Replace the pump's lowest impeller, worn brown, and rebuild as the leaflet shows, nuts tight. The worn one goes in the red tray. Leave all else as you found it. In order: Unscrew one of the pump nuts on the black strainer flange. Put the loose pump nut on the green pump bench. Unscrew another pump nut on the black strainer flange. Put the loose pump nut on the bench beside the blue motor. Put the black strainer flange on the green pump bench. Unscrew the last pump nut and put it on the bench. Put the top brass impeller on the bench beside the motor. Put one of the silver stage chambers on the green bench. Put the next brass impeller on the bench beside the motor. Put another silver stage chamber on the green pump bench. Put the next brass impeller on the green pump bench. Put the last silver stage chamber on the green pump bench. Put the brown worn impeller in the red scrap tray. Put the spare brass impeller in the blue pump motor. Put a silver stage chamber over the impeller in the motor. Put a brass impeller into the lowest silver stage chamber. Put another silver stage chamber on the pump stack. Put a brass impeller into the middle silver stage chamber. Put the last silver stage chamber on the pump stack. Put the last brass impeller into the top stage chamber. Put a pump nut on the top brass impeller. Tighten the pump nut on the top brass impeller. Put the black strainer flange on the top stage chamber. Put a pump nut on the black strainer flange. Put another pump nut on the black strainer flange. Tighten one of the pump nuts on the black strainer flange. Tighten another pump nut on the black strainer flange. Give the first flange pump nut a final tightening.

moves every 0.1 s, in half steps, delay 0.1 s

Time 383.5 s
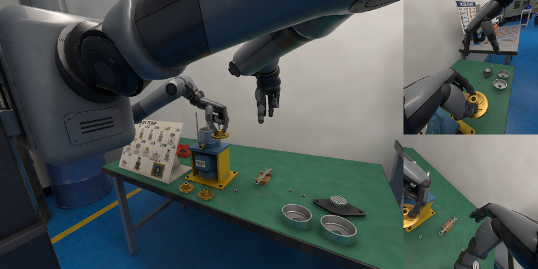C516 R552533404500600500546500589096t517488622i529604624m506605625r487540566e534473292 L513542421508591460402500480006t517469623i525439625m506455563r486457556e402533451

R567516421500494500500 L486428573499540502500
R568524424500494500500 L487440583499542502500
R567534426500496500500 L485454589500542500500
R562544425500496500500 L484466591500540500500
R557552430500494500500 L483480588500536500500
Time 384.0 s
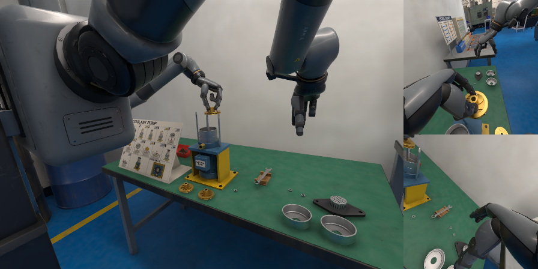C516 R570539383500600500542500591096t517488622i529604624m506605625r487540566e522454287 L508525441492591460402500519006t517469623i525439625m506455563r486457556e407518460

R554560435500492500500 L485492582500530500500
R547570442499492502500 L487506563500524500500
R542578451497494501500 L493514538500516500500
R536586456498494499500 L497512517502508501500
R530594462501494498500
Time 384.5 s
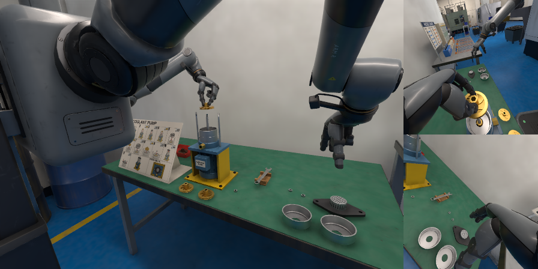C516 R584556366499600500536500593096t517488622i529604624m506605625r487540566e526461287 L504524460482591462410501543006t517469623i525439625m506455563r486457556e413509461

R522598471500494500500
R515600479498494499500 L500498500500500500500
R511596486499494497500
R508588491501496498500
R505570496500496500500
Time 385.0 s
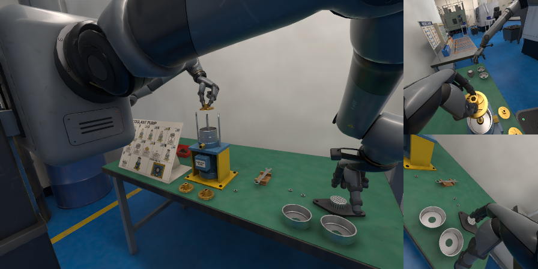C516 R590583359500600500531500595096t517488622i529604624m506605625r487540566e533479289 L504525461482591463410500545006t517469623i525439625m506455563r486457556e413509461

R501548498 L498498499
R500522500
R498506499 Lt504488497i499513495
hold
hold
